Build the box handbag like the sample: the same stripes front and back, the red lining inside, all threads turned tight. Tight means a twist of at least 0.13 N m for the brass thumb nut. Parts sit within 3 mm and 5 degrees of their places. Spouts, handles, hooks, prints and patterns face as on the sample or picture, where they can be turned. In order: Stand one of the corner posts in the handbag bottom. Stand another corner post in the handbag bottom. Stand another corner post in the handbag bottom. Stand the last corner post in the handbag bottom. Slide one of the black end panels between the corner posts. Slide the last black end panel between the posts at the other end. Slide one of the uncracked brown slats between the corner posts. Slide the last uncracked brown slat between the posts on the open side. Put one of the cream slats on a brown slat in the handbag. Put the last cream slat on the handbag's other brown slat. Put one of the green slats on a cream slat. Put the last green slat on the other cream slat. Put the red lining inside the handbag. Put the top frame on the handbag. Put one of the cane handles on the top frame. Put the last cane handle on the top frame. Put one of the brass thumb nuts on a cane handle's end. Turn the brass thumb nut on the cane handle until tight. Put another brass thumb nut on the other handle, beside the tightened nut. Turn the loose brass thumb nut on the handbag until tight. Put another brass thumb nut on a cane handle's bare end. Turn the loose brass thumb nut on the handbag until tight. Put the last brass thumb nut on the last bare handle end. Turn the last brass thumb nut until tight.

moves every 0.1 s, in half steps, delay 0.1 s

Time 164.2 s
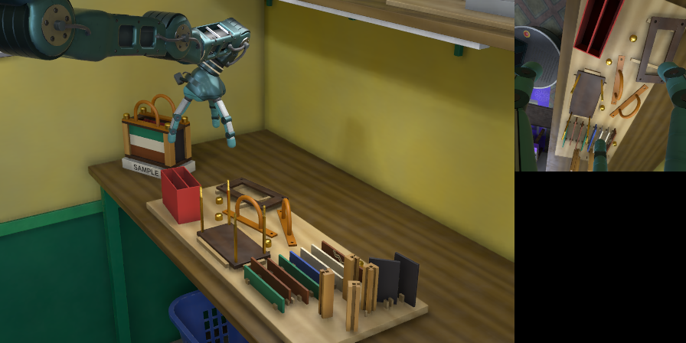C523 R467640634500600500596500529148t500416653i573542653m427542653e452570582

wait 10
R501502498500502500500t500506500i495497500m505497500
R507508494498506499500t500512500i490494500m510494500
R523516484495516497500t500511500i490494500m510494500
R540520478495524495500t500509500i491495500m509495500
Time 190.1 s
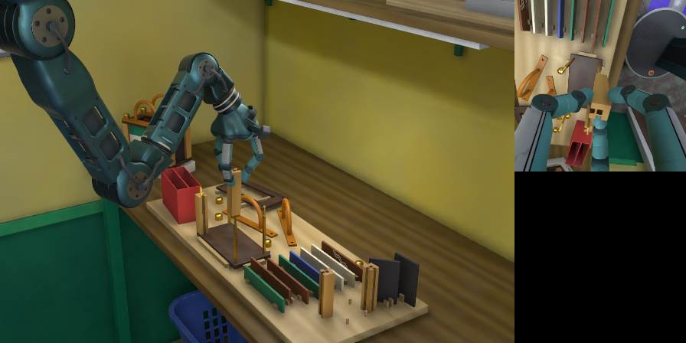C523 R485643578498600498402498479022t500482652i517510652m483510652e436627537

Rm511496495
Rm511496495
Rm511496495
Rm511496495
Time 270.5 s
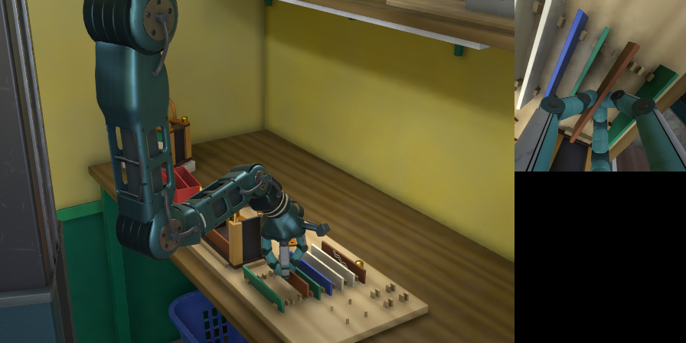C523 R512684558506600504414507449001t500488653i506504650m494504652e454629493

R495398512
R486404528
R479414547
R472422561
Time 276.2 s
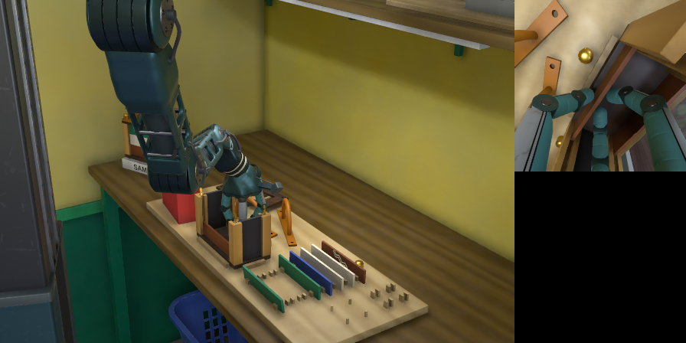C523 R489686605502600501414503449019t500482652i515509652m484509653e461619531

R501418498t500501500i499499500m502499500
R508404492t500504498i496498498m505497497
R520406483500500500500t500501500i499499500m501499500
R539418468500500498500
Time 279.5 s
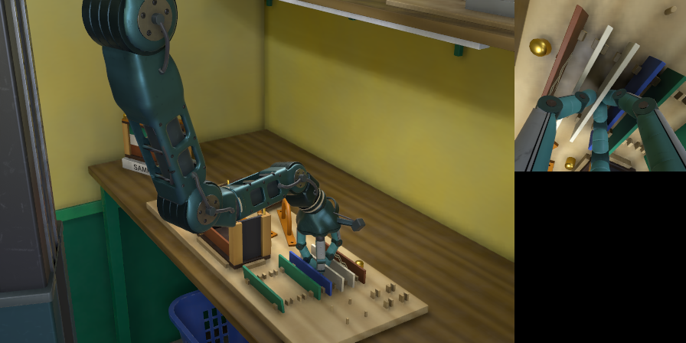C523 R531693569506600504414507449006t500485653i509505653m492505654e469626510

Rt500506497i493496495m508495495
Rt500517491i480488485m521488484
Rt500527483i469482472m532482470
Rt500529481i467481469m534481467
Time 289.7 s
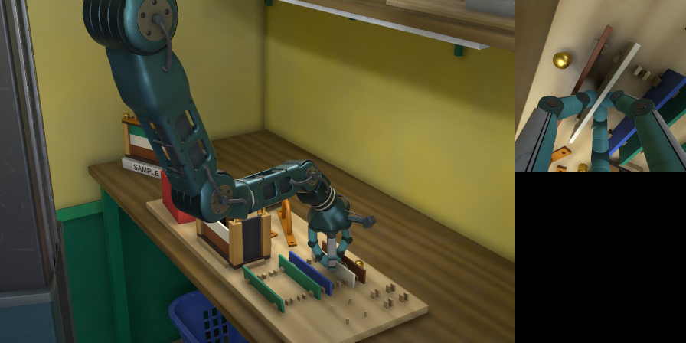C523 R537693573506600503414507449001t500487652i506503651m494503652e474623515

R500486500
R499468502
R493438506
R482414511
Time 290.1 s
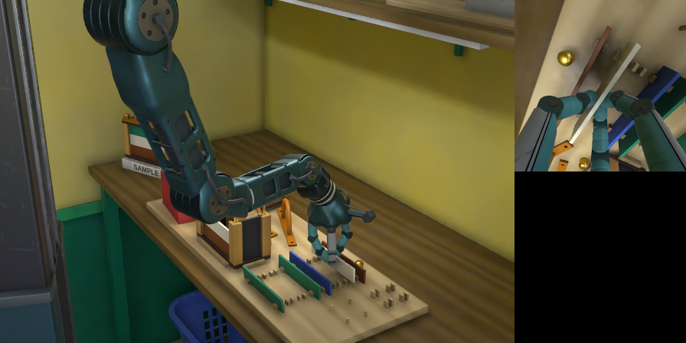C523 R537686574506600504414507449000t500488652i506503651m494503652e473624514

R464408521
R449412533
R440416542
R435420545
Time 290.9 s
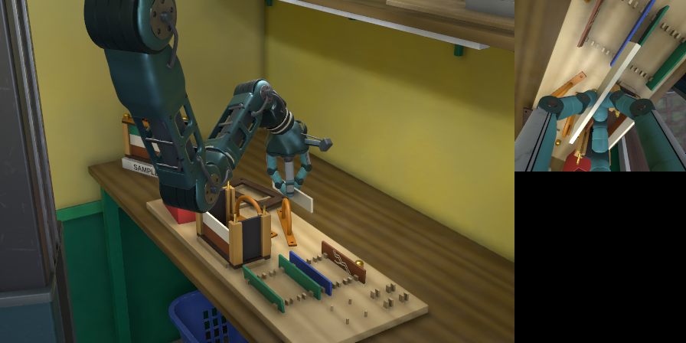C523 R511654591507600504414508449000t500488652i506503651m494503652e467622523

R410498560
R413504557
R429516547
R450526533500502502500
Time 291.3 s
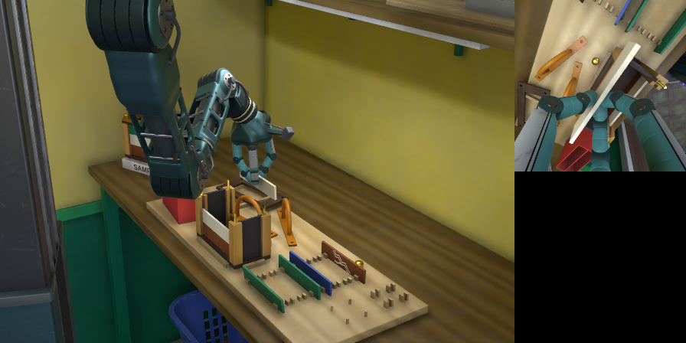C523 R493655603507600503414507449000t500488652i506503651m494503652e461620530

R475526516
R491522506
R500514500
hold
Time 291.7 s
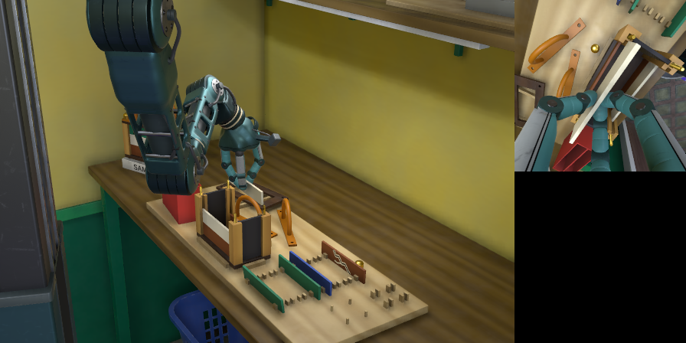C523 R489660605506600503414507450000t500488652i506503651m494503652e460620531

hold
hold
R500502500499498502500
R502506500495498505500
R502508501495500505500
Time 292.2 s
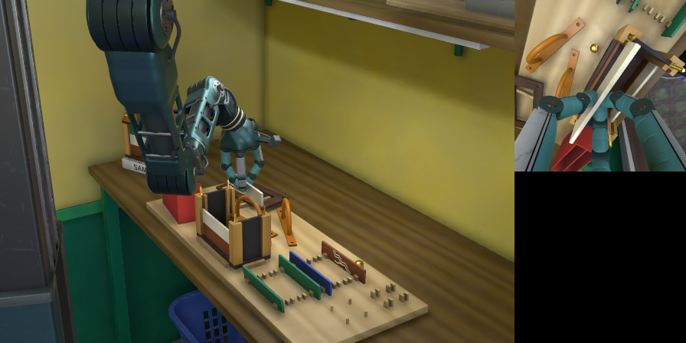C523 R489661605504600502414505449000t500488652i506503651m494503652e460619532

R502508501
R500508500
R498510500
R498510500
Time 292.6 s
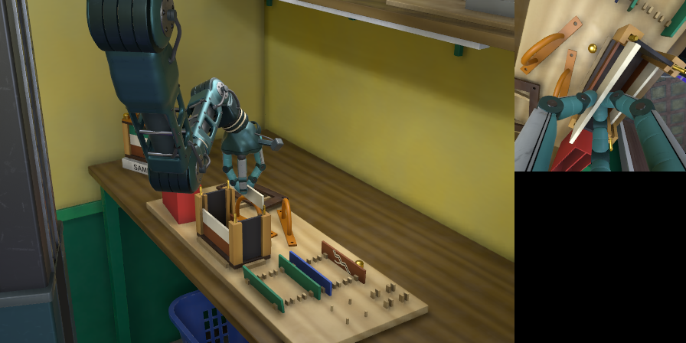C523 R489663605503600501414503449000t500488652i506503651m494503652e461619532

R500510500
R500510498
R500510500
R500510500
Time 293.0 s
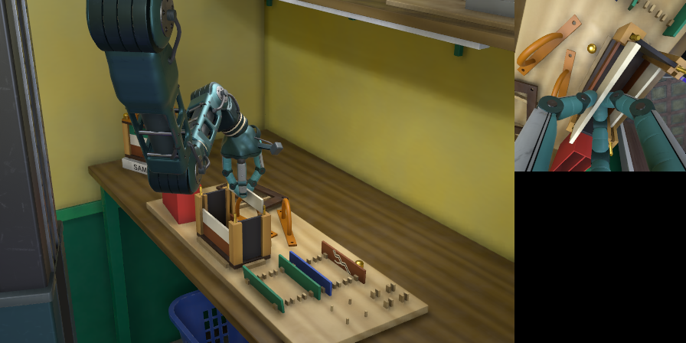C523 R489665605503600501414503449000t500488652i506503651m494503652e460619532

R500510500
R500508498
hold
hold
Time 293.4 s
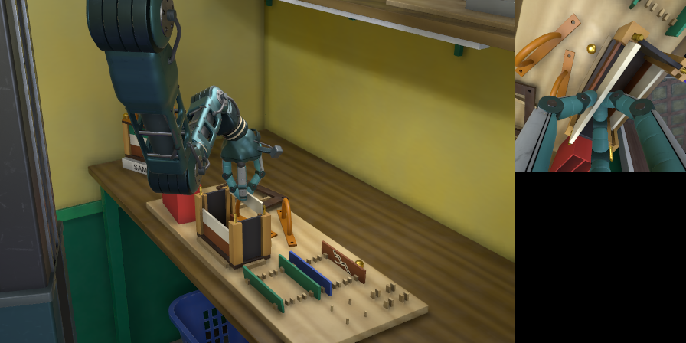C523 R489667605503600501414503449000t500488652i506503651m494503652e460619531

hold
R500504500
R500512500
R500530500
R500546500500498500500
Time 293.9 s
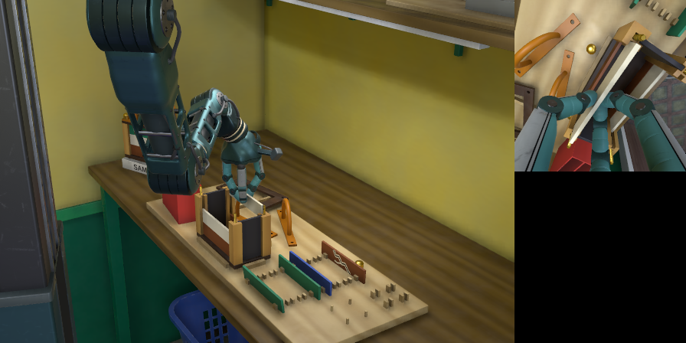C523 R489670605503600501414503449000t500488652i506503651m494503652e460620531

R500554500
R500552500
R500536500
R500516500t500523487i475486479m526485478
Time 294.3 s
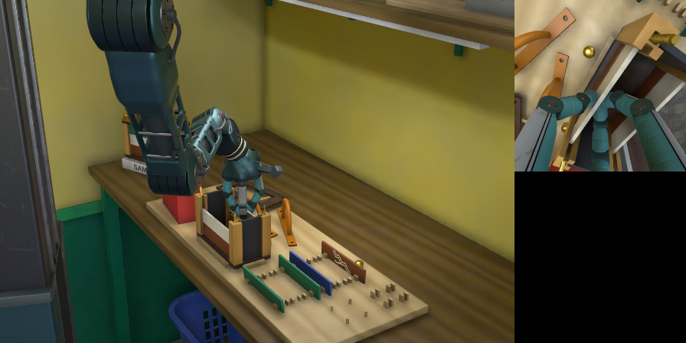C523 R489680605503600501414503449000t500488652i506503651m494503652e460620531

R500506500t500508496i491495494m510494494
R500504500t500499500i501500500m499500500
Rt500499500
Rt500499500i501501500m499501500
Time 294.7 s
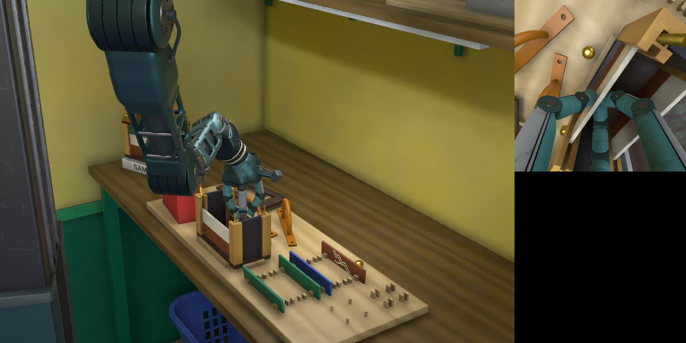C523 R489681605503600501414503449005t500485653i507504652m493504653e460620531

Rt500499499i501501499m498501499
Rt500495499i506504499m494504499
Rt500494499i509505500m491505499
Rt500496500i507504501m493504500
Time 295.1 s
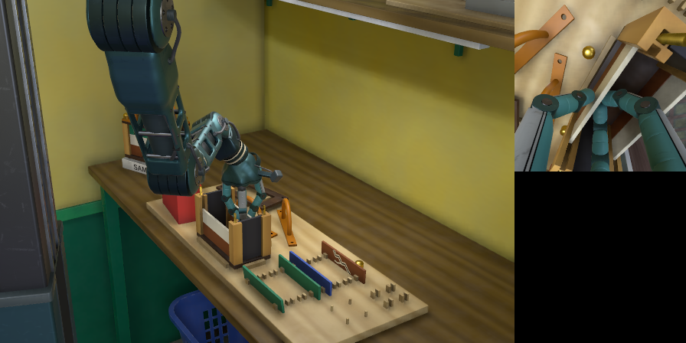C523 R489681605503600501414503449015t500480652i512507651m488507651e460620531

R500498500t500500501m496502501
R500488500t500503501
R500472498t500502501i499499501m501499501
R502442491t500502499i498499499m503498499
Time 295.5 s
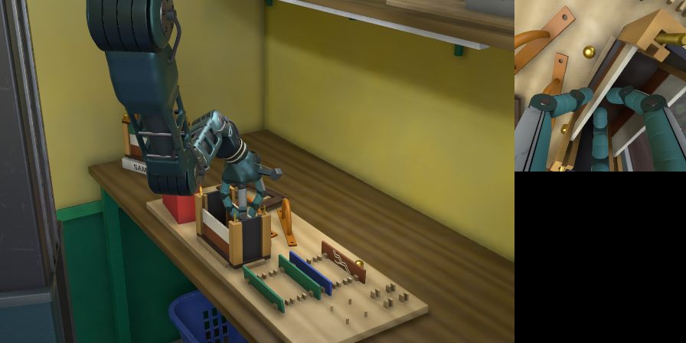C523 R489678605503600501414503449020t500481653i516509652m484509653e460620530

R503418481t500509496i489494495m512493495
R508414457t500504498i496498498m504498498
R512428431500500500500t500507497i492496496m507496496
R515456410t500497502i505503503m494503503
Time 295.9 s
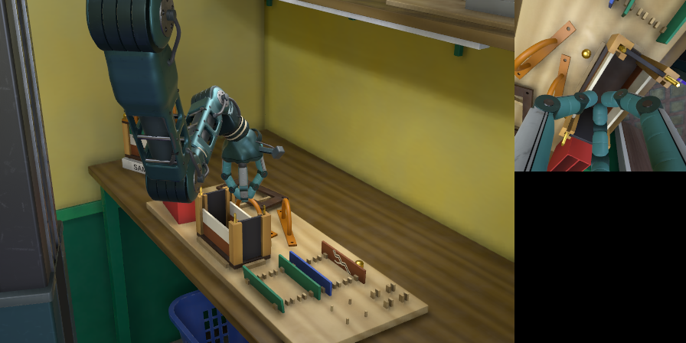C523 R491661597503600502414504448005t500487650i509505649m492505649e460623524

R518480399500500498500
R517500395501500498500
R517512395t500498501
R517532403
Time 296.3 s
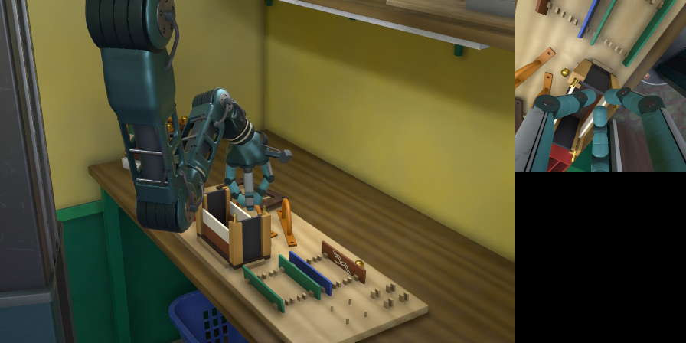C523 R494660574504600503414505449015t500484652i514508652m486508652e458628505

R515552412500500498500
R513566419
R512572423
R511576435501502498500
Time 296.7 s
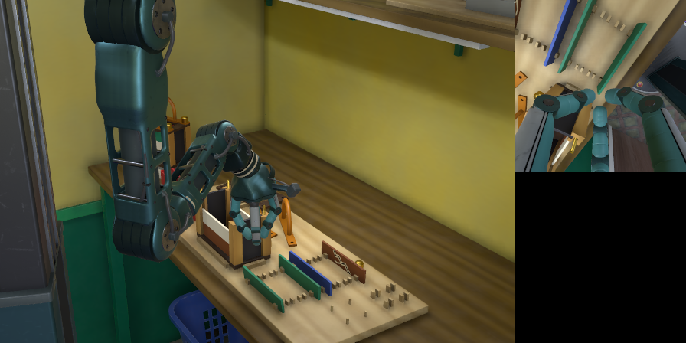C523 R497673556505600503414506449016t500484652i514508652m486508653e451629487

R509574452
R504554474
R500532492
R500514500
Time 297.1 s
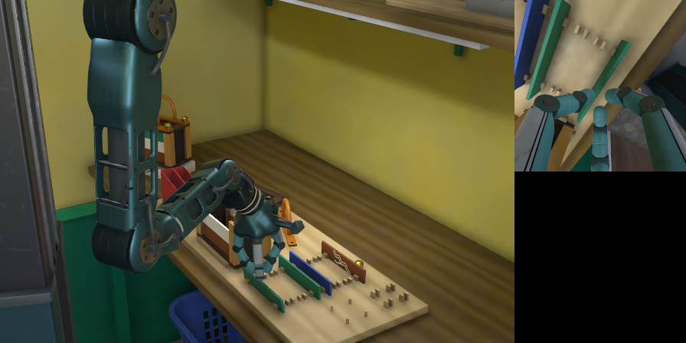C523 R498685550506600504414507449016t500484652i514508652m486508653e447628481

R500504500
hold
hold
R502506500
R502514501
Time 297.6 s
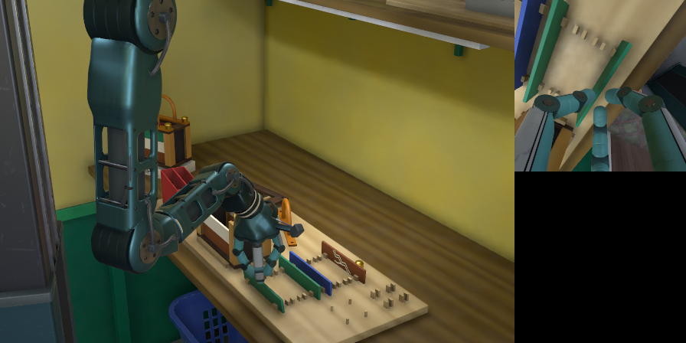C523 R499686550506600504414507449016t500484652i514508652m486508653e447628481

R502528501
R500536502t500503500i498499500m503499500
R500530500t500505500i496498500m504497500
R500518500t500505500m505497500
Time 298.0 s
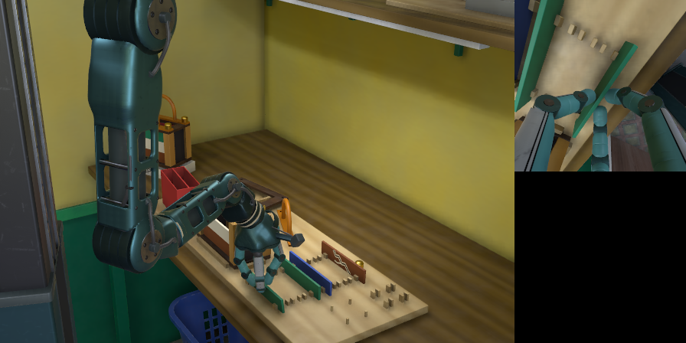C523 R499692550506600504414507449012t500486652i513507652m488507653e447628482

R500510500t500499500i496498500m505497500
R498506499t500499500i500500499m505497500
Ri501500500m506497499
Rt500506498i494496497m507496496
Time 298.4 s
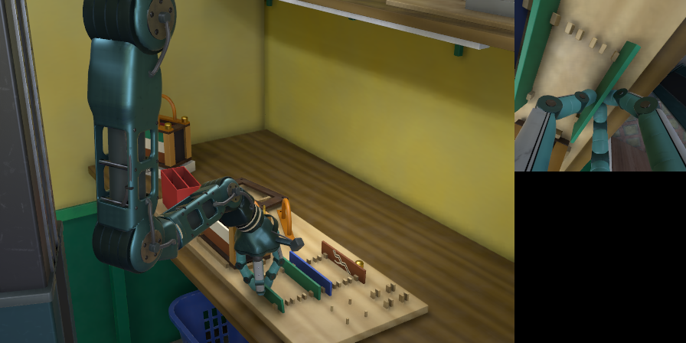C523 R499693550506600504414507449008t500485653i511506652m492505654e447628482

Rt500517491i480488487m520489485
Rt500526484i470483476m530483473
Rt500529481i470483473m533481469
Ri471483475m531482470
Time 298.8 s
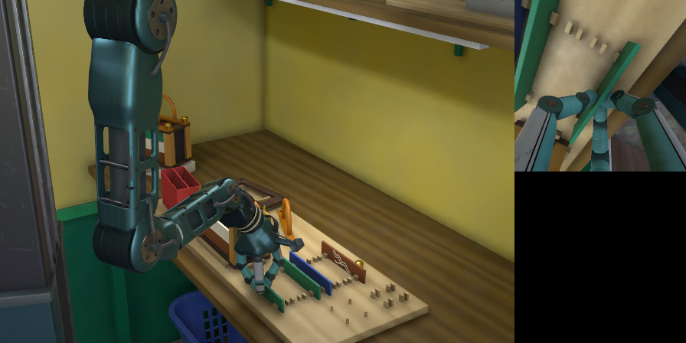C523 R499693550506600504414507449001t500487652i506503650m494503651e447628482

R498496499i472484475m531482471
R498486499
R500470498
R500440498
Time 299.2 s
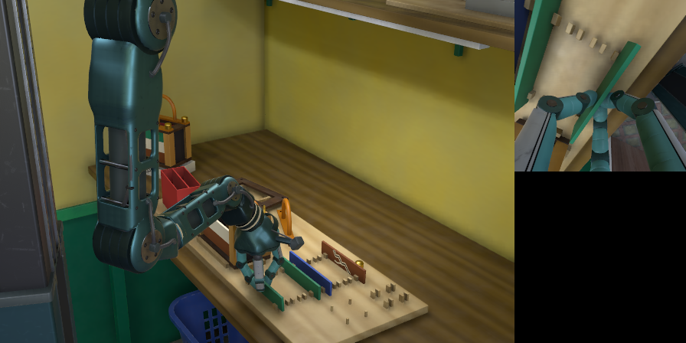C523 R499690550506600504414507449000t500487652i506503650m494503651e447628482

R498412500
R497398505
R495396512
R486400528
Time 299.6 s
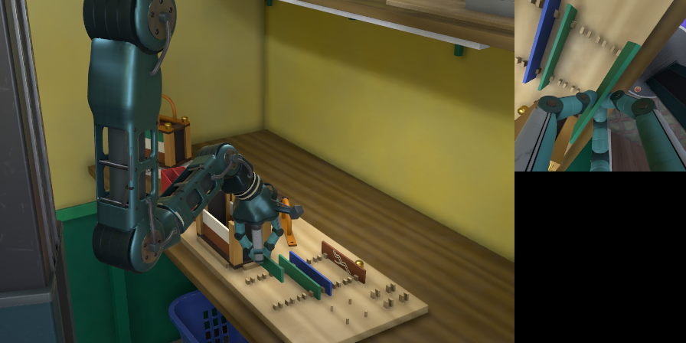C523 R498670551506600504414508449000t500487652i506503650m494503651e448629483

R476408545t500528481m530481472
R469418559m530481472
R464424569m530481471
R457438577m530481471
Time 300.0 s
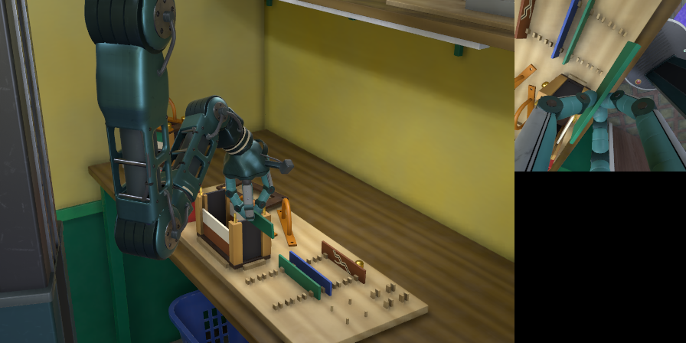C523 R492652562506600504414508449000t500487652i506503650m494503651e455629497

R455456583m530481472
R452480588i473483476m530481472
R449502591i473483476m530480472
R450526589i473483476m530480472
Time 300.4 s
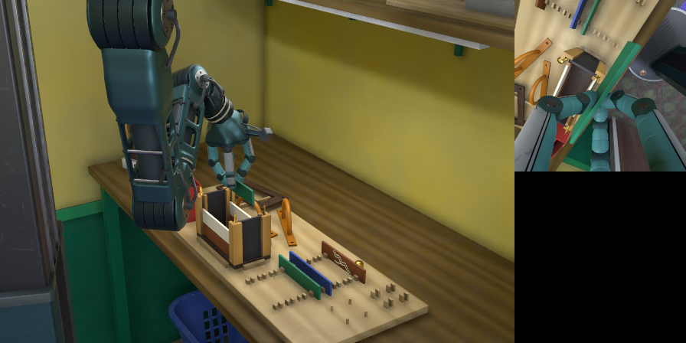C523 R481646581506600503414507449000t500487652i506503650m494503651e456626515

R454542581i473483476m529480472
R466554562i473483476m529480472
R479556538i473483476m529480472
R490544519i473483476m529480472
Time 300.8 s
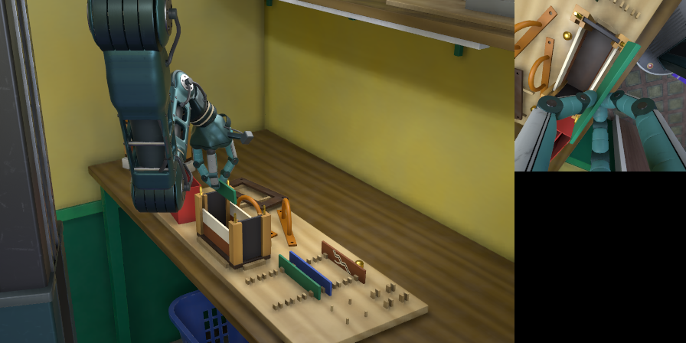C523 R473657595506600503414507449000t500487652i506503650m495503651e454624522

R497524505i473483476m529480472
Rt499528481i473483476m529480472
R501502498500498500500t499528481i473483476m529480472
Rt499528481i473483476m529480472
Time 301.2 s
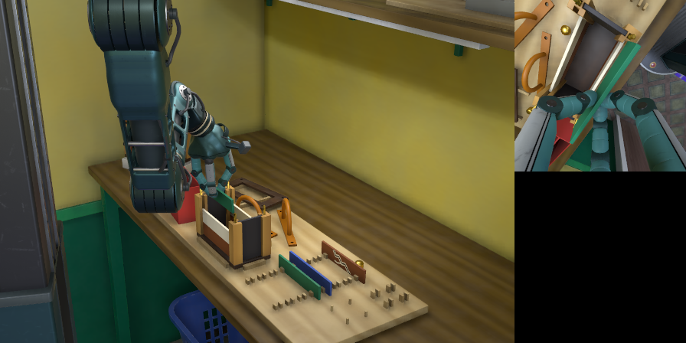C523 R473660595506600503414507449000t500487652i506503650m495503651e454624522

Rt499528481i473483476m529479472
R500502500500500502500t499528481i473483476m529479472
R502504501498500507500t499528481i473483476m529479472
R504508501495502512500t499528481i473483476m529479472
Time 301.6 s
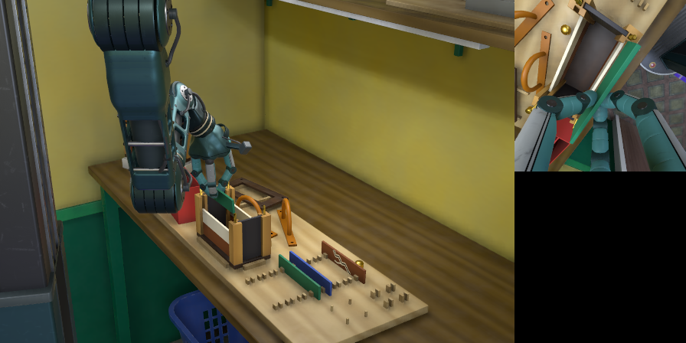C523 R473661596504600503414505449000t500487652i506503650m495503651e454624522

R502508501494502510500t499528481i473483476m528479472
R500510500t499529481i473483476m528479472
R500510500t499529480i473483476m528479472
R500510498t499529480i473483476m528479472
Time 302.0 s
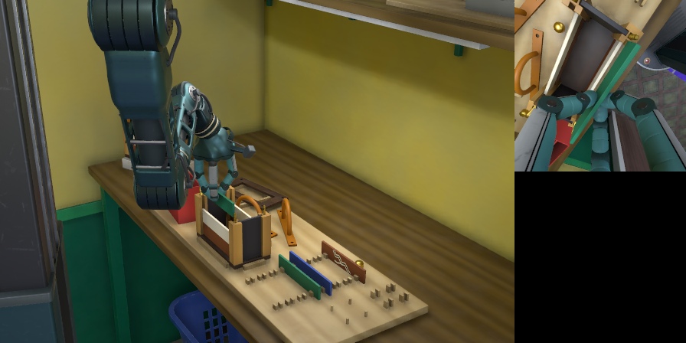C523 R473663596500600500414500449000t500488652i506503650m494503651e455623523

R500508500t499529481i473483477m528479472
R500510500t499529481i473483477m528479472
R500510500t499529481i473483477m528479472
R500510500t499529480i474483476m528479472
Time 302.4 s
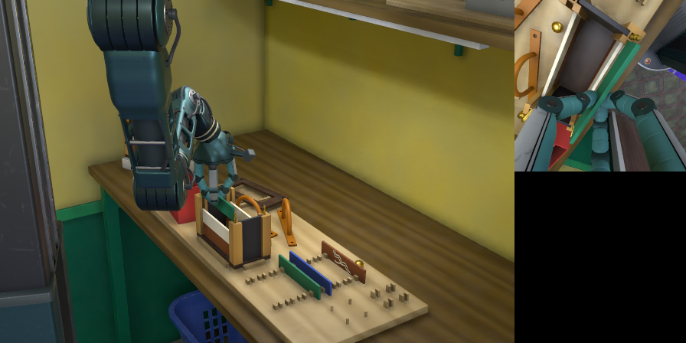C523 R473665596500600500414500449000t500488652i506503650m494503651e455624523

R500510500t499529480i474483476m528479472
R500510500t499529480i474483477m528478472
Rt499529480i474483477m528478472
Rt499529480i474483477m528478472
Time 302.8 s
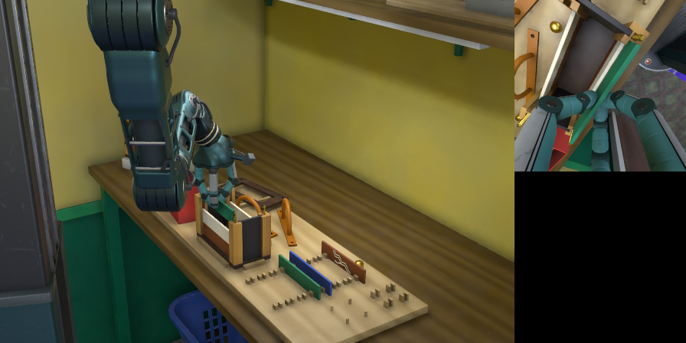C523 R473667596500600500414500449000t500488652i506503650m494503651e455624522

Rt499529480i474483477m528478472
Rt499529480i474483477m528478472
Rt499529480i474483477m528478472
R500502500t499529480i474483477m528478472
R500506500t499529480i474483477m528478472
R500512498t499529480i474483478m528478472
R500520498t499529480i474483478m528478472
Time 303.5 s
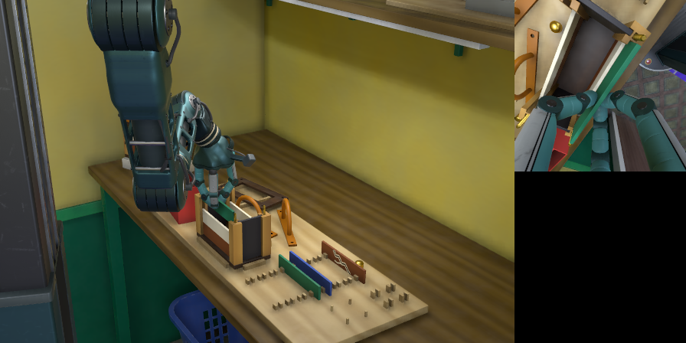C523 R473668596500600500414500449000t500488652i506503650m494503651e455624522

R500524500t499529480i474483478m528478472
R500522500t499523486i480487484m523484480
R500516500t500508496i493495496m508493495
Rt500499500i501500500m499500500
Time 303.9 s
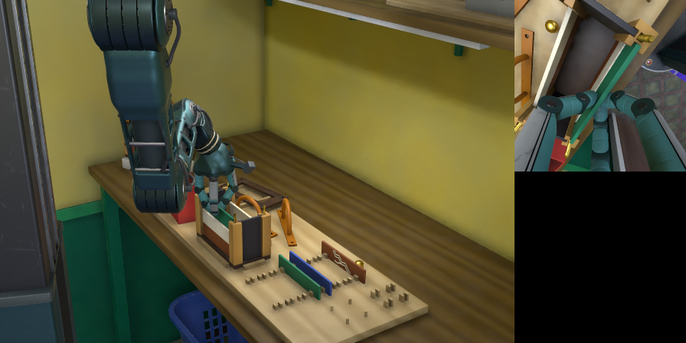C523 R473672596500600500414500449001t500487652i506503650m494503651e455624521

Rt500499500
R500500500t500499499i501501499m499501499
Rt500499499i502501499m499501499
Rt500497499i505503500m495503499
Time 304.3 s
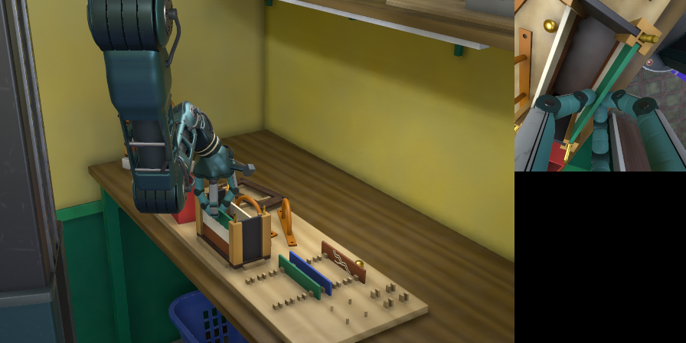C523 R473673596500600500414500449006t500484652i508504650m492504652e455624521

Rt500496500i507504502m491505501
Ri506504502
R500498500t500500501m496502501
R500488500i502501501
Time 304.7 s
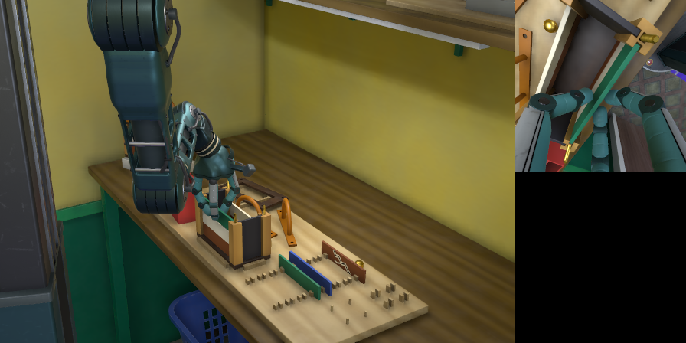C523 R473673596500600500414500449019t500480652i514508652m485509652e455624521

R501472498i500500501m501499500
R507446494t500502499i498499499m503498499
R517430487t500508496i490494495m510494495
R538442472500500498500t500503499i497498499m503498499
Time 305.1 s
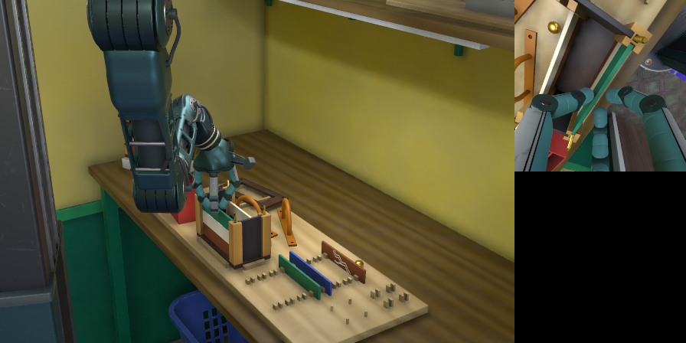C523 R474664595500600501414500449016t500482652i514508652m486508652e455624522

R561466454t500506497i492496496m507496496
R576486440501500498500t500509496i489493493m511494493
R581496437501498496500t500497502i505503503m495503503
R583508436501500496500
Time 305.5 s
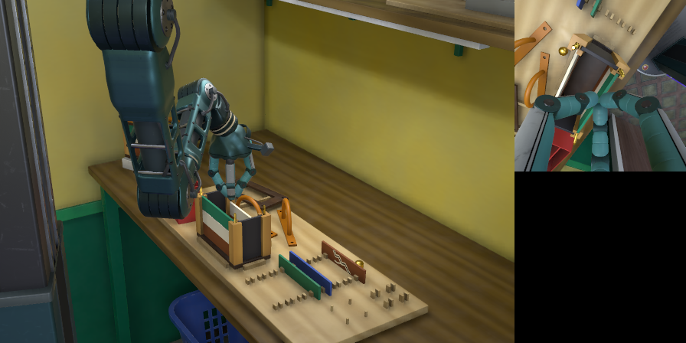C523 R488658585501600501414502449000t500491648i506504648m493504648e459626514

R582518438501500496500
R574536442501500496500
R569554448501500496500
R564566451501500498500
